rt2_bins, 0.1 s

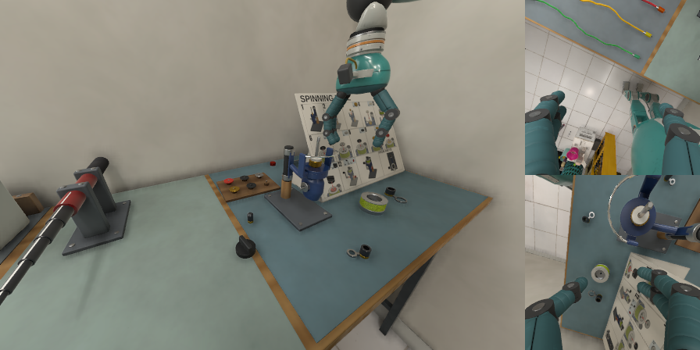R 289 -466 181, -11 0 -99, 99 1 -11, 69, tips 0 -44 146, 12 42 147, -12 43 147. L 290 342 337, 1 0 -100, 10 -100 0, 126, tips 0 75 145, 12 -74 147, -12 -74 147. Base. Head -46 26. Camera 172 -66 272, 63 -65 -43, -72 -70 0

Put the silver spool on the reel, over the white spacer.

0 119 121 114 128 124 121 114 128 128 128 128 128 128 128 128 128 128 128 128 128 128 128 0 128 128 128 128 128 128 128 128 128 128 128 128 128 128
